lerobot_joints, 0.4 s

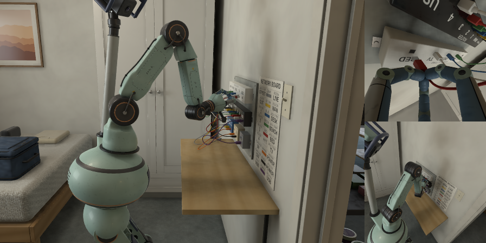R joints 0 23 139 -24 -91 -87, 523 104 1150, 90 41 18, -41 91 -2, 1, tips 0 -10 132, 9 2 133, -6 0 134. Torso joints 285. Base. Camera -119 -1138 1344, 29 93 -23, 96 -30 1
{"j1.pos": -0.4, "j2.pos": 22.7, "j3.pos": 139.5, "j4.pos": -23.6, "j5.pos": -90.8, "j6.pos": -86.6, "grip.pos": 1, "thumb_x.pos": 0.0, "thumb_y.pos": -9.9, "thumb_z.pos": 131.9, "index_x.pos": 9.4, "index_y.pos": 2.3, "index_z.pos": 133.3, "middle_x.pos": -5.7, "middle_y.pos": 0.5, "middle_z.pos": 134.1, "t1.pos": 285.2, "forward.pos": 0.0, "left.pos": 0.0, "turn_left.pos": 0.0}

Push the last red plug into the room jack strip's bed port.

{"j1.pos": -1.7, "j2.pos": 22.3, "j3.pos": 139.7, "j4.pos": -20.1, "j5.pos": -89.6, "j6.pos": -81.1, "grip.pos": 4, "thumb_x.pos": 0.0, "thumb_y.pos": 1.4, "thumb_z.pos": 123.6, "index_x.pos": -10.5, "index_y.pos": -6.3, "index_z.pos": 116.0, "middle_x.pos": 16.2, "middle_y.pos": -8.9, "middle_z.pos": 114.0, "t1.pos": 285.2, "forward.pos": 0.0, "left.pos": 0.0, "turn_left.pos": 0.0}
